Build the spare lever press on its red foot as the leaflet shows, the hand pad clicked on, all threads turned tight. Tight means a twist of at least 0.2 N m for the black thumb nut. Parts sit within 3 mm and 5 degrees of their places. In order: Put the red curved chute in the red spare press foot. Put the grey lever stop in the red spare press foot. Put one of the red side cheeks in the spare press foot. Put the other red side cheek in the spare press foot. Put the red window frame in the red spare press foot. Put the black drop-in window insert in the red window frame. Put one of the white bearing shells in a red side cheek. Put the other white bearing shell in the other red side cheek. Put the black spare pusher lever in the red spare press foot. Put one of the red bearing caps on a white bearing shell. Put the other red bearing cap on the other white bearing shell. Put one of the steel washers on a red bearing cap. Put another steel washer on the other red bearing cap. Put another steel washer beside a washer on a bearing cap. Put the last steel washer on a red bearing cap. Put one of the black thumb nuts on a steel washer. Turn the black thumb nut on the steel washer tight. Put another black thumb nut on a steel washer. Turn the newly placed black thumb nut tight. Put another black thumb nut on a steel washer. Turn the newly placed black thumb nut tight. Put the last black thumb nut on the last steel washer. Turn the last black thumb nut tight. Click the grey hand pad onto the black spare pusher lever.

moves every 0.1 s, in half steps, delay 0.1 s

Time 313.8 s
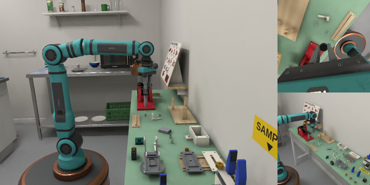C515 R512581567500600499432499427024

R515484675503436500500
R515484675503436500500
R517486673503436500500
R514486673502434499500
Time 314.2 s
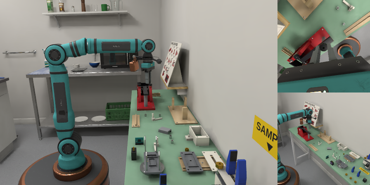C515 R514579594500600499461499408024

R515486672502434499500
R515490672502436499500
R516498666503438500500
R513510656501442502500
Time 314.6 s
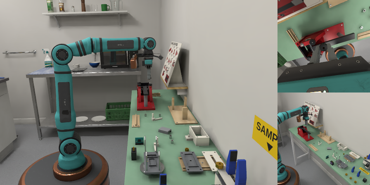C515 R517577624500600499499499400024

R511526630501452502500
R508540600502464499500
R506544564502476499500
R502542536
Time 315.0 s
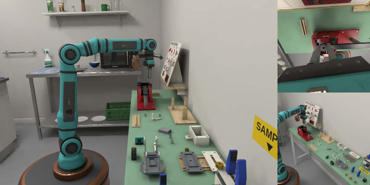C515 R519581641500600499520499402024

R499530516
R499518506
hold
hold
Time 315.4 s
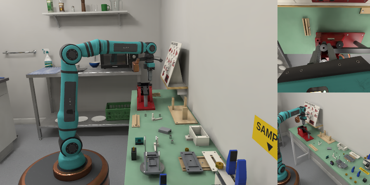C515 R519586644500600500524500403024

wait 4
R498498497
R496498495
hold
hold
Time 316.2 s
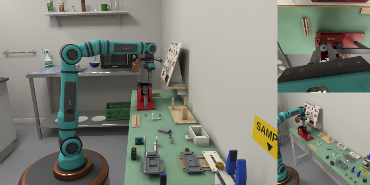C515 R519586644500600500524500403024

hold
R496502498
R495508496
R495512496
R496514498
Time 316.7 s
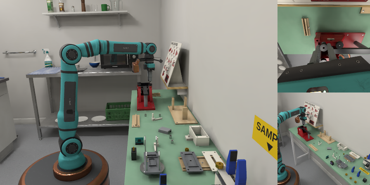C515 R519587644500600500524500403024

R497514500
R497514500
R498510497
R498504497
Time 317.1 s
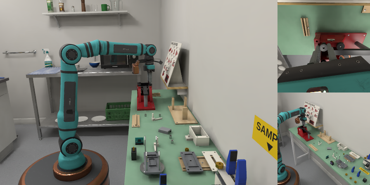C515 R519589644500600500524500403024

hold
hold
R499500498500542500500
R499500498500586500500
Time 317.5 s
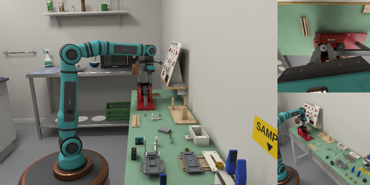C515 R519590644500600500523500403023

R499500498500622500500
R499500498500638500500
R499500498500642500500
R499500498502644499500
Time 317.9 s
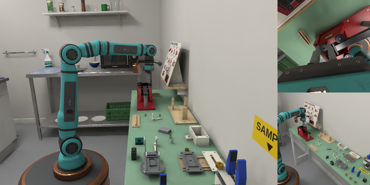C515 R519590644500600500454500411023

R499500498502646499500
R499500498502646499500
R499500498500646500500
R499500498500646500500
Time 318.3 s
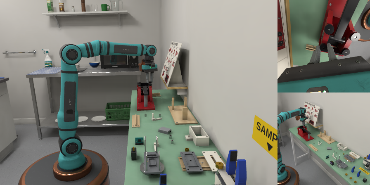C515 R519590644499600500405499470023

R499500498502646499500
R499500498500644497500
R500500497499644498500
R500500497499644498500
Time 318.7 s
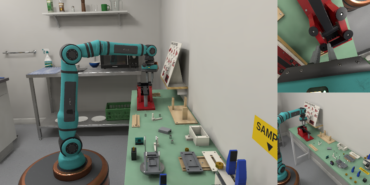C515 R519590644499600500411499546023

R500500497499646498500
R500500497499646498500
R499500496499646498500
R499500496499646498500
